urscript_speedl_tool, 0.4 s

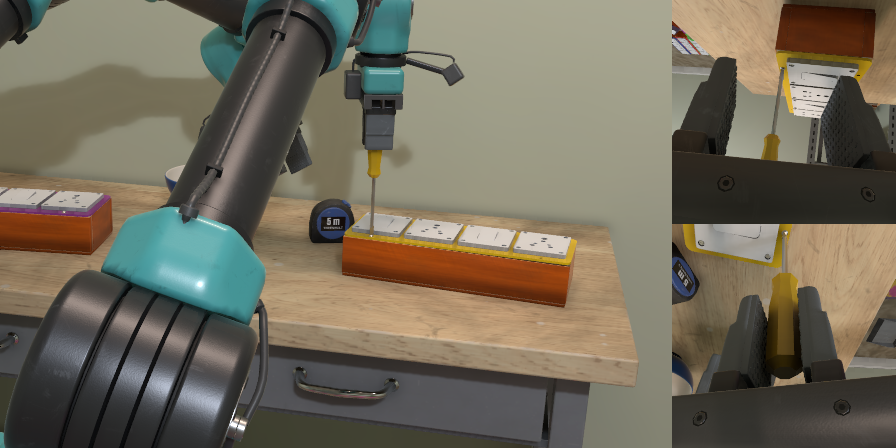R 68 299 1318, 1 100 0, 8 0 -100, 21. L -61 359 1385, 43 85 -31, 53 4 85, 57. Camera 506, 1 31 95, 100 -3 0

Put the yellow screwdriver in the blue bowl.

speedl(in_tool([0.002, 0.001, 0.001, 0.00, 0.00, 0.07]), a=5) # right
rq_move(255) # right
speedl(in_tool([0.000, 0.000, 0.000, 0.00, 0.00, 0.00]), a=5) # left
rq_move(101) # left
